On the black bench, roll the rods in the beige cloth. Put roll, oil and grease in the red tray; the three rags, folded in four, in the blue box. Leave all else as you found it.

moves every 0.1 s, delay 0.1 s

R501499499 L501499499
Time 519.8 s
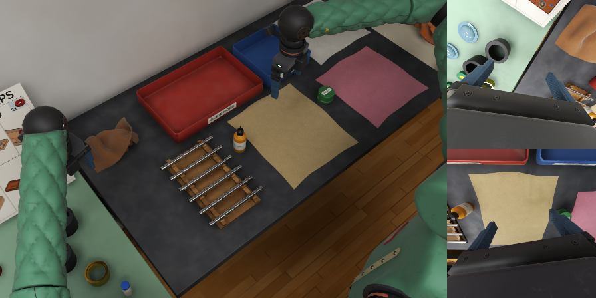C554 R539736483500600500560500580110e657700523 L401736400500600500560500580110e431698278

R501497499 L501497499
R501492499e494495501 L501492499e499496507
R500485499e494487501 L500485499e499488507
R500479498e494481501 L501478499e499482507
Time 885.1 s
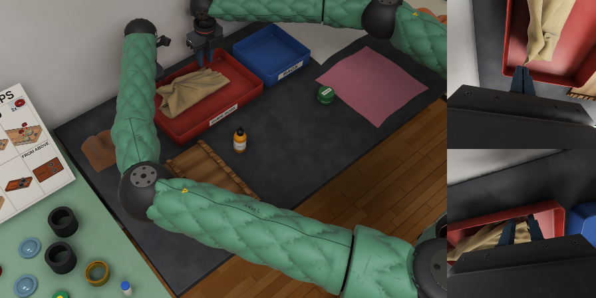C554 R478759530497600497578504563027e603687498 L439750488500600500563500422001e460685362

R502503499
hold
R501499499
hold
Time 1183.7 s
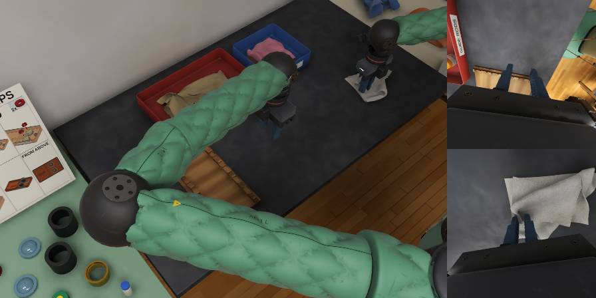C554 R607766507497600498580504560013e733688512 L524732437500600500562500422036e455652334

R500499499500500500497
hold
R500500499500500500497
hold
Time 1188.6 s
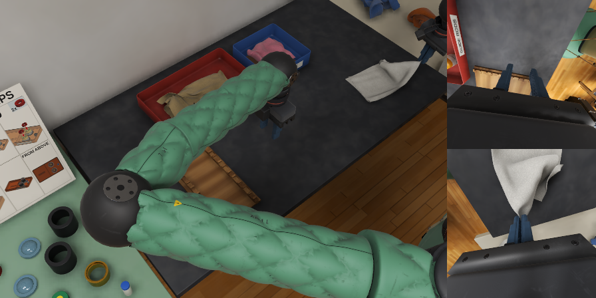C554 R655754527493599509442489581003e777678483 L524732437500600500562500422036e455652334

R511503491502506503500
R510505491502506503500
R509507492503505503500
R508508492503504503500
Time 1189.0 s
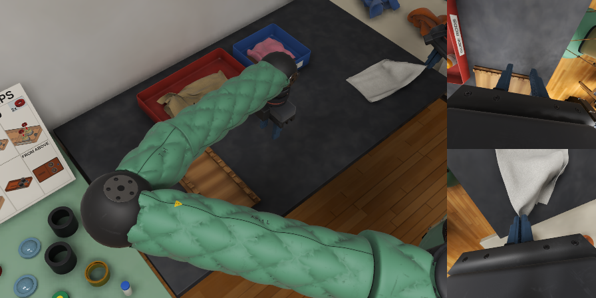C554 R660756524489599513450483585003e783678476 L524732437500600500562500422036e455652334

R507509493503504503500
R507510493502504503500
R505510494502503503500
R504508495502502502500
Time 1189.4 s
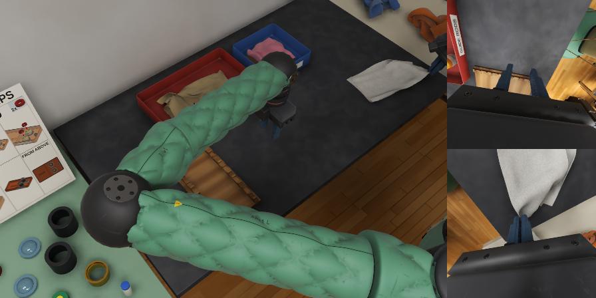C554 R663761521486597518456478587003e787677472 L524732437500600500562500422036e455652334

R503505497502501502500
R502503498
hold
R500499498500501500500
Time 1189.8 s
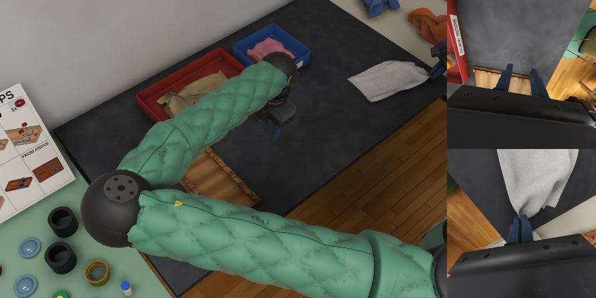C554 R664764520484597520458475587003e788677469 L524732437500600500562500422036e455652334

hold
hold
L504499501500500500503
L509499505
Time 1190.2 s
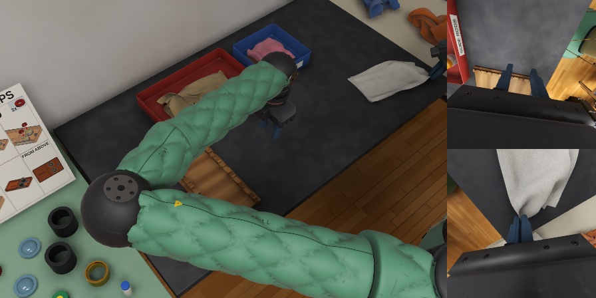C554 R664764520484597520459475588003e788677469 L524732437500600500562500422036e455652334

R500498499 L518500511500501500500
L526501517
L532502522500502500500e512499545
L537502525e515499550
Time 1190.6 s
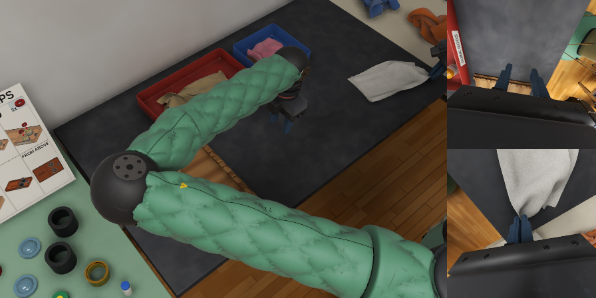C554 R664764520484597520459475588003e788677469 L533733443500600500561500421039e457652343

L539502525501502500500e517501550
L538502524501502500500e518503548
L537501525501502500500e520502547
L538501525500503499500e522502547
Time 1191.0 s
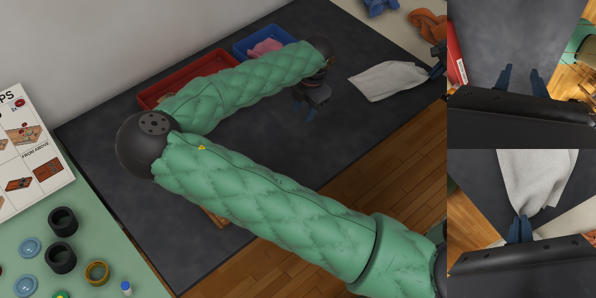C554 R664764520484597520459475588003e788677470 L550734455499600500559501419039e464651364

L539502525e524504547
L538503525501502500500e525506545
L536505524501503500500e526506542
L535505523500503500500
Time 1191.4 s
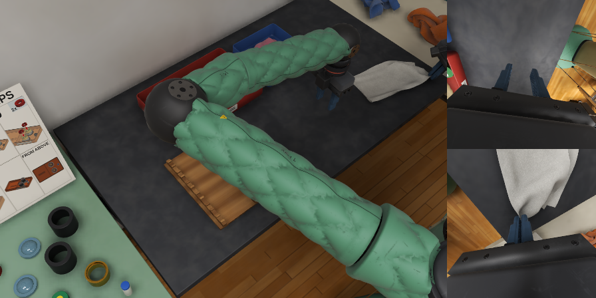C554 R664764520484597520459475588003e788677470 L567736467500600500556500417039e474651383

L533507522500502500500
L534509522501503500500
L533509522501503499500e528512535
L533509522501503499500e530509534
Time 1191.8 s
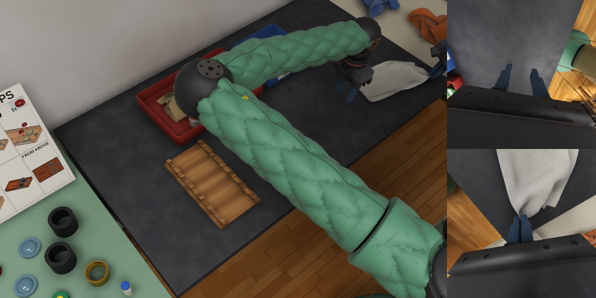C554 R664764520484597520459475588003e788677469 L582740477499600500552500415039e485654399

L533509522501503500500e530513533
L533509522501503500500e531514532
L534509522501503500500e534514532
L532510522501503500500e533513529
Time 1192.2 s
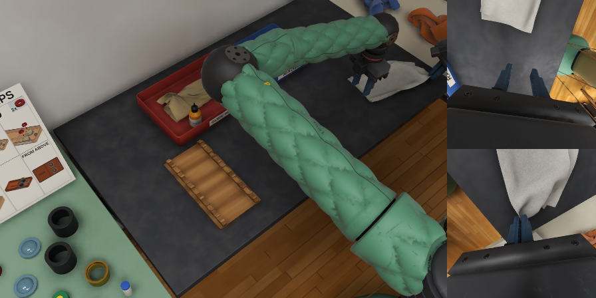C554 R664764520484597520459475588003e788677470 L597745488500600500548500412039e497658412

L528512519501503500500
L524515516501503500500
L518517511501502500500
L514518507501502500500
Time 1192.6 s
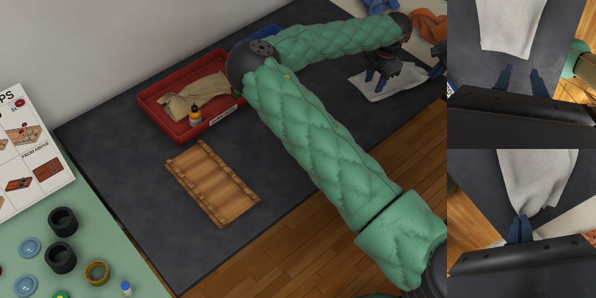C554 R664764520484597520459475588003e788677470 L609751496499600500544501410039e509662422

L509516505
L507514503501501501500
L505510502501501501500
L504506501e509507506
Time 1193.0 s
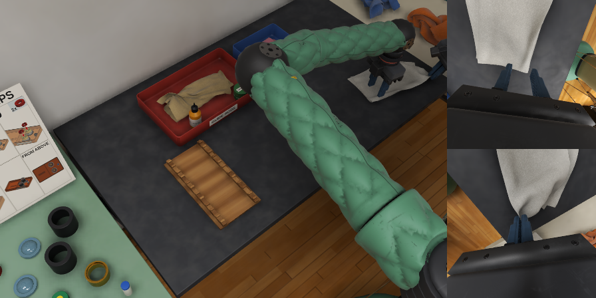C554 R664764520484597520459475588003e788677470 L613759499498600501542502409039e515668427

Le508503505
hold
hold
hold
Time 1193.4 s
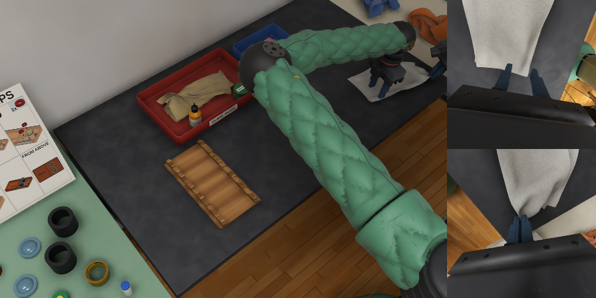C554 R664764520484597520459475588003e788677470 L614760500498600501542502409039e516668427

L500500498500500500493
L500501497
L500503495
L499505494500499500500
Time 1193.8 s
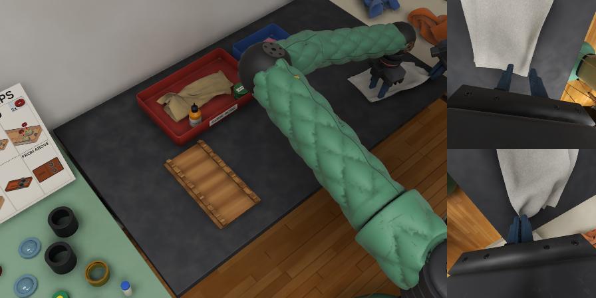C554 R664764520484597520459475588003e788677470 L614761499498600501542502409032e516668427

L499507494
L500507495
L500506496
L500505497
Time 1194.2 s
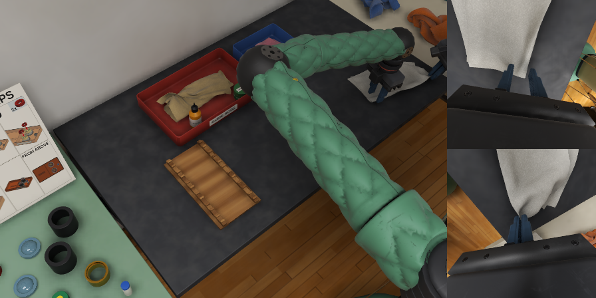C554 R664764520484597520459475588003e788677470 L613764497498600501543502410032e515670427

L500504498
L501503498
L500501499
L500500499
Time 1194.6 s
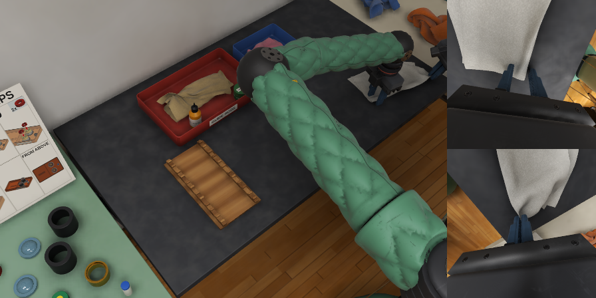C554 R664764520484597520459475588003e788677470 L614767497498600501543502410032e515672427

hold
hold
L499499500501500500494
L499499501
L498499502
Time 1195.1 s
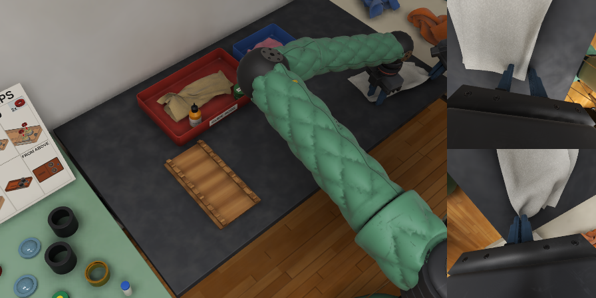C554 R664764520484597520459475588003e788677470 L613767497498600502543503410026e515672427

L498499502500500500494
L498499502
L499500501500500499494
L499499501
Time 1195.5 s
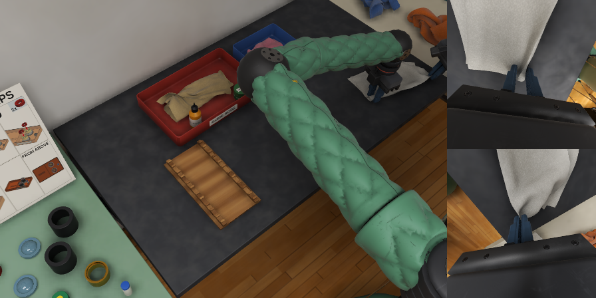C554 R664764520484597520459475588003e788677470 L613767499498600502543502410015e515672427

L498499501500500500495
L499500501
L500500500500499500497
hold
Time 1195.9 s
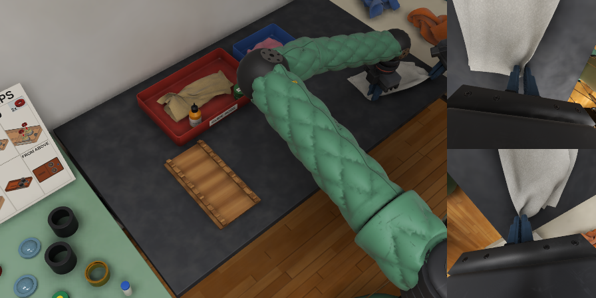C554 R664764520484597520459475588003e788677470 L612767500499600502543502410009e515673427

L499500499500500500500
hold
L500500499500500500497
hold
L500500498500500500497
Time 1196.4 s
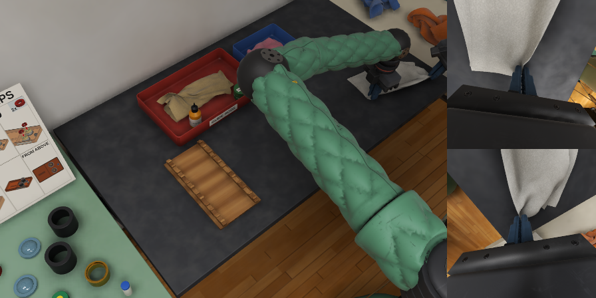C554 R664764520484597520459475588003e788677470 L612767500499600502544502410004e516673427

hold
hold
hold
R499497500 L499498498
R498495501499499499500 L499495499500499500504
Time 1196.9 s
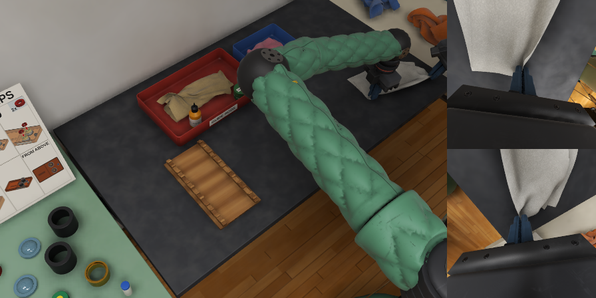C554 R664764520484597520459475588003e788677470 L612767500498600502544502410003e516673427

R497492502498498498500 L499490500e502497501
R496489504498498497500 L499485500500498499500e502495501
R495486506497498496500 L498481500e502494501
R494485507496498496500 L497481500499498500500
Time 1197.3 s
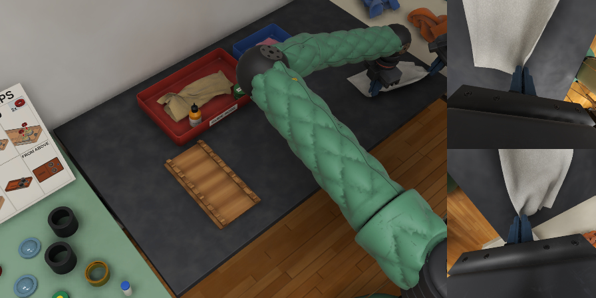C554 R663761522487598517455479587003e786677472 L612762500499600501546502411003e515670427

R493484507496498496500 L496480501499497500500
R493485508497497496500 L495481501500497499500
R491485508497497497500 L494483502500497499500
R491485509498498498500 L493484502500497500500
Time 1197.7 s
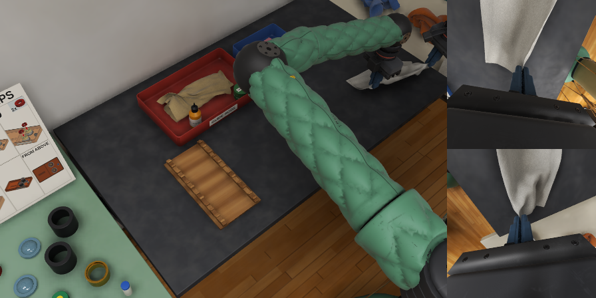C554 R660755526492599510451487586003e782678477 L610754501500600501549501413003e513666426

R491485509498498498500 L493485502
R491485509498497498500 L493485502500498500500
R490485509498497498500 L493486503500497500500e502496501
R489486509499497498500 L493486503500497500500e502496501
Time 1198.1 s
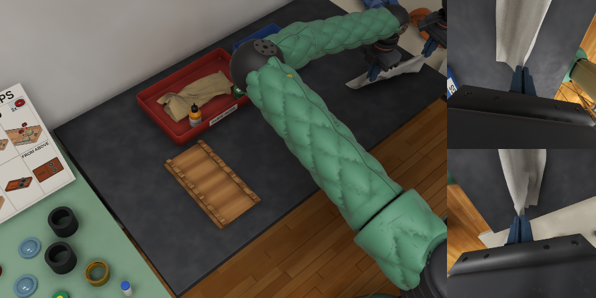C554 R655748531495600506447492584003e776678484 L606748503500600500553500415003e511662424

R490487509499498498500 L493486502500497500500e502497501
R490486509499498498500 L492486502500497500500
R490486509499497499500 L492486502500497500500
R489486508499497499500e484497515 L492487502
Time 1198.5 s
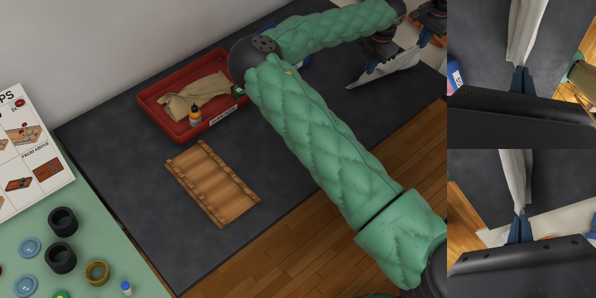C554 R650743536497600504443495582003e770678489 L603742505500600500557500418003e510659423

R489487508499497498500 L492487502500498500500
R488486509499497499500 L492487503500497500500
R488488509499498499500 L492488503500497500500
R488487509499498499500 L492487502500497500500
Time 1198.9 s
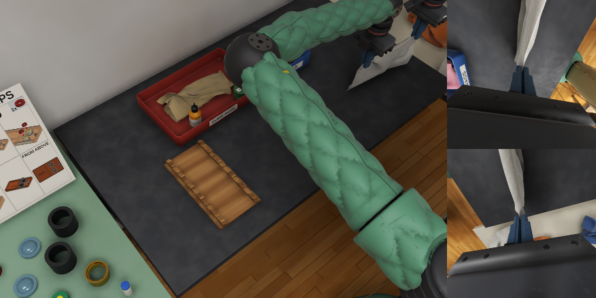C554 R646738540498600502441497580003e766677493 L600738507500600500559500419003e509658422

R489488508499497499500 L492488501501497500500
R491489506499497499500 L493490501
R493492503 L495492500500499501500
R497495501 L497495500
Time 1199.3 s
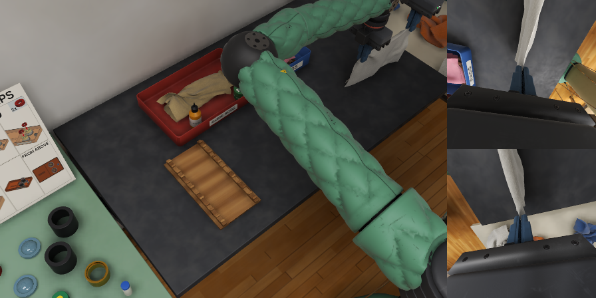C554 R641734544500600500437500578003e760676497 L597734508500600501562500421003e507656420

R499497500 L499497499500499500500
hold
hold
hold
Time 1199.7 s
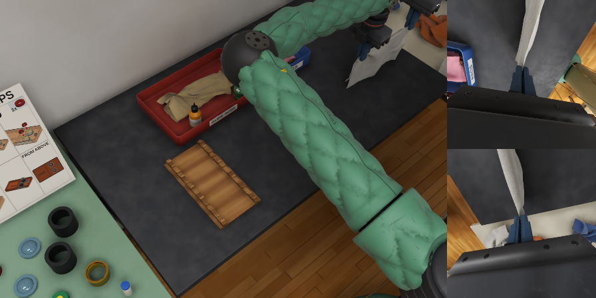C554 R641734544500600500437500578003e759676498 L596733508500600500563500422003e507655420

hold
hold
hold
hold
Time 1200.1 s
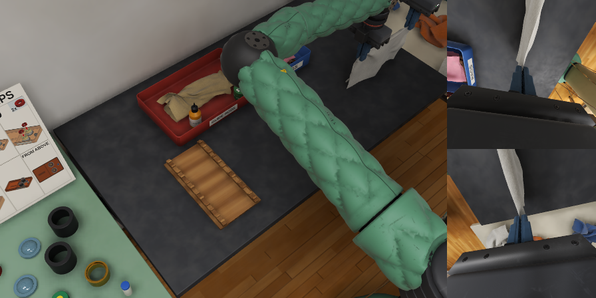C554 R641734544500600500437500578003e759676498 L596733508500600500563500422003e507655420

hold
hold
hold
hold
hold
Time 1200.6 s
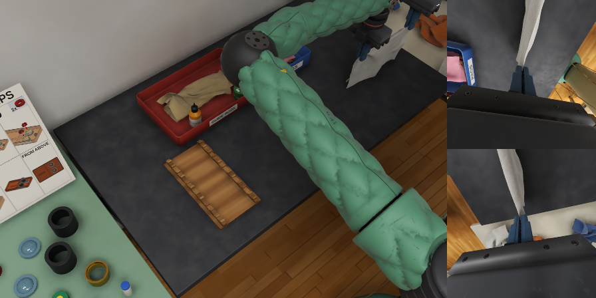C554 R641734544500600500437500578003e759676498 L596733508500600500563500422003e507655420

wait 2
R501498497 L501499497
R503499496 L501501496501500501500
R506500493501500501500 L503503493502500501500
R508500491502500502500 L504504491502500501500e504502503
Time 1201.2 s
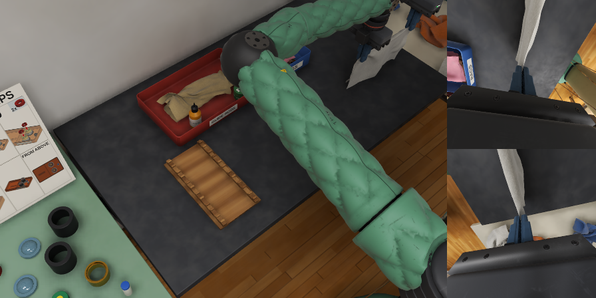C554 R642734543500600501437499578003e760676497 L597734507499600501563502422003e507655420

R510502489503500502500 L505506489502500502500e506500504
R510504488503500502500 L506507488502500503500
R510507489502500502500 L506508489503500502500
R509508489502499502500 L506509489503500502500
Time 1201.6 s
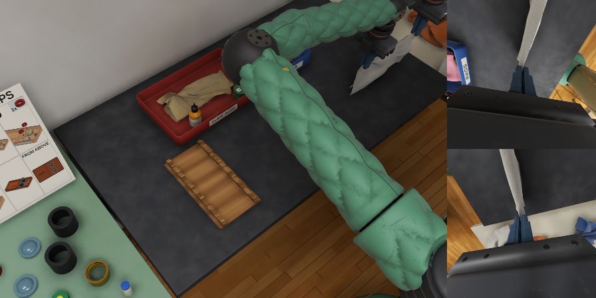C554 R647737538496600505438494578003e767677492 L600738503496600506562507422003e508654420

R509509489503500501500 L505510490502500502500
R508509489503500501500 L506510489502500502500
R509509490502500502500 L506510490502500502500
R508509490502500502500 L506510490502500502500
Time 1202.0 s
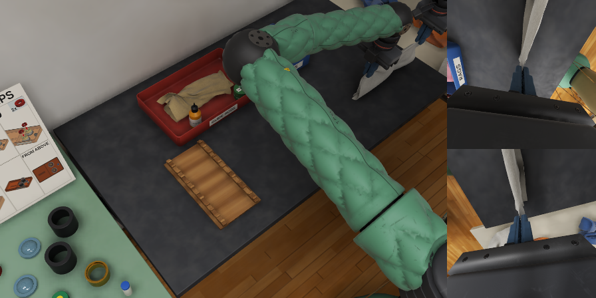C554 R650741534494599508437490577003e771678488 L602742499494599509562511422003e508654420

R509510490503500502500 L506510490502500502500
R508510490 L505510490502500502500
R508510491502500501500 L505510490502500502500e508503506
R507510491503500502500 L505510491502499502500
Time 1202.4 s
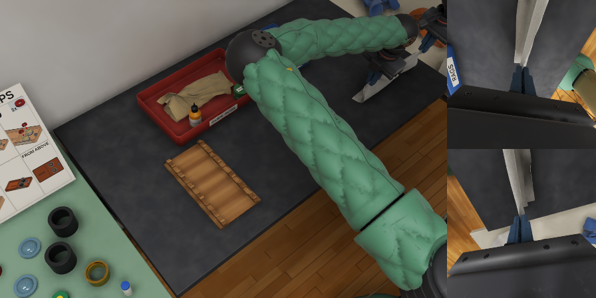C554 R653746530491599511438486577003e776678483 L605747496491599512562515423003e509655421

R507510492 L505509491502500502500
R507509492502500501500 L504509491502500502500
R506510492503500501500 L504509492502500502500
R506510492503500502500 L505509491502500502500
